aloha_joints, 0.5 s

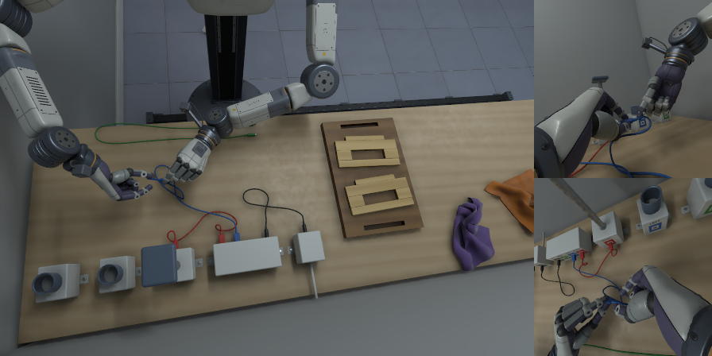R joints 70 63 -83 84 112 -52 55, 576 -273 123, -21 83 -52, 75 -20 -63, 8, tips 15 30 125, 15 64 125, 7 44 75, -10 40 66, -22 39 59. L joints 52 5 -92 79 -57 -44 137, 570 -224 113, 51 -72 -47, -63 6 -78, 0, tips 15 -39 124, 16 -56 126, 6 -45 63, -10 -42 56, -22 -42 51. Torso joints 706. Base. Camera 826 -81 907, -27 16 -95, 14 98 13
[0.901, 0.086, -1.611, 1.375, -1.001, -0.766, 2.398, 0.00, 0.015, -0.039, 0.124, 0.016, -0.056, 0.126, 0.006, -0.045, 0.063, -0.010, -0.042, 0.056, -0.022, -0.042, 0.051, 1.213, 1.098, -1.441, 1.474, 1.955, -0.914, 0.952, 0.09, 0.015, 0.030, 0.125, 0.015, 0.064, 0.125, 0.007, 0.044, 0.075, -0.010, 0.040, 0.066, -0.022, 0.039, 0.059, 0.706, 0.000, 0.000, 0.000]

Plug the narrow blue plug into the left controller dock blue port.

[0.901, 0.086, -1.611, 1.375, -1.001, -0.767, 2.398, 0.00, 0.017, -0.056, 0.117, 0.019, -0.037, 0.119, 0.006, -0.045, 0.062, -0.010, -0.042, 0.056, -0.021, -0.041, 0.052, 1.239, 1.098, -1.510, 1.549, 1.881, -0.836, 1.066, 0.09, 0.015, 0.030, 0.124, 0.015, 0.064, 0.125, 0.007, 0.044, 0.075, -0.010, 0.040, 0.065, -0.021, 0.039, 0.059, 0.707, 0.000, 0.000, 0.000]
